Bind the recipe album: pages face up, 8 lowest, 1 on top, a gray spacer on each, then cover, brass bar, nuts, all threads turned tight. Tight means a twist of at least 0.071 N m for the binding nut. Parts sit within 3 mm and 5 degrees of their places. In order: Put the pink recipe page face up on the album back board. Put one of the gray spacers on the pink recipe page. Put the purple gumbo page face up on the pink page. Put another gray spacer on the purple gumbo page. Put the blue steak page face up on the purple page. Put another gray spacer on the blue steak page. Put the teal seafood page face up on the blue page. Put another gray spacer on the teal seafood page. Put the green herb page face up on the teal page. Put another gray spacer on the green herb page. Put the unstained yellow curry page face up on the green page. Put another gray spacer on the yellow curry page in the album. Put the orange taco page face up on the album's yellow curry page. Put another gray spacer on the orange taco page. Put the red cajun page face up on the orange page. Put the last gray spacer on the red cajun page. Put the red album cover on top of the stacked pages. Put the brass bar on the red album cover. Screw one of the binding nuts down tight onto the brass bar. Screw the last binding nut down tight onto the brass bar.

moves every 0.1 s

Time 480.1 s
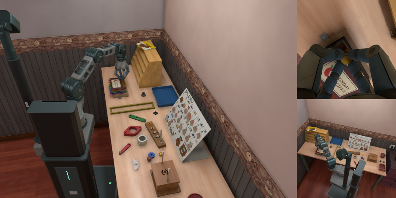C538 R449772676500600500537500407018t500481656i518500657m500518656r481500657e412692616

R499500500500550500500t500503498i494500497m499495498r506500497
R500500500501542500500t500501499i498500499m500498499r502500499
R500500500501531500500t500499500i501500500m500501500r499500500
R500500500500517500500t500496500i503500500m500503500r497500500
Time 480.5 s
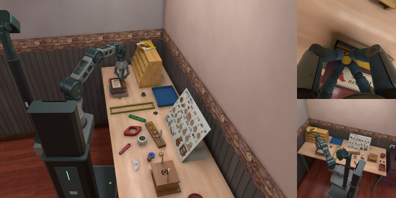C538 R449772676500600500484500401020t500480656i520500657m500519657r480500657e411693615

Rt500495500i505500500m500505500r495500500
Rt500493501i508500500m500507500r493500500
Rt500496501i506500500
Rt500497501m500504501r497500501
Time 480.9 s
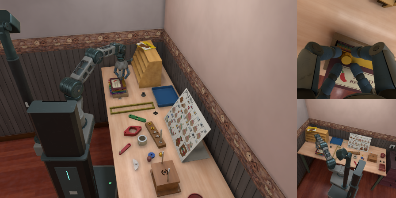C538 R449772676500600500482500402033t500474657i526500657m500526657r473500657e411693616

R500500500500495500500
R500500500500488500500
R500500500500475500500
R500500500500459500500
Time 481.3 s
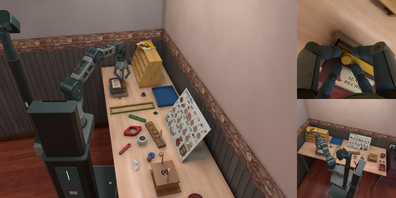C538 R449772676500600500508500400035t500473657i527500657m500527657r473500658e411692616

R500499500500449500500
R500499500500446500500e501499500
R500500500500445500500
R499500500500445500500
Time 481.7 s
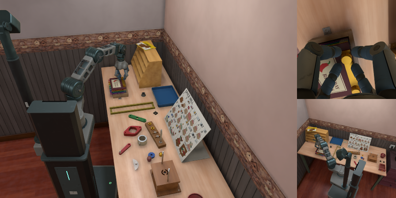C538 R449772676500600500577500436035t500473657i527500657m500527657r473500658e412691615

R500500500500445500500
R501500500500445500500
R501500500500445499500
R500500500499445499500
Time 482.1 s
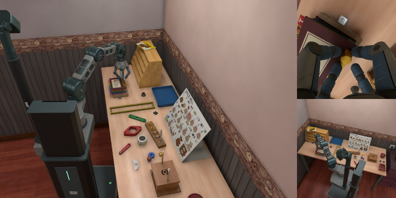C538 R449772676500600500599499511035t500473657i527500657m500527657r473500658e413689615

R499500500499445500500
R500500500499445500500
R501500500500446500500
R500500500500446500500e501499499
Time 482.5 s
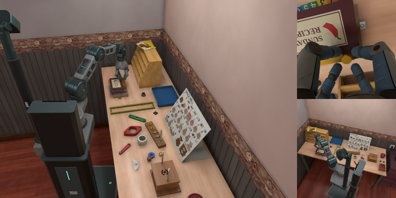C538 R449772676500600500561500579035t500473657i527500657m500527657r473500658e414687615

R499500500500445500500
R500499500499445500500
R500499500499445500500
R500500500499445500500
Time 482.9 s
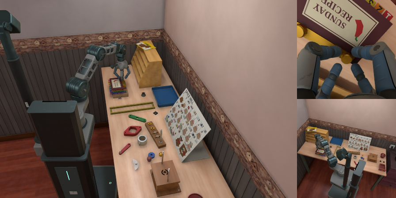C538 R449772676500600500485500599035t500473657i527500657m500527657r473500658e416687615

R499500500500445500500
R500500500500445500500
R501500499500451500500t500509500i491500500m500495500r506500500
R501500500500462500500
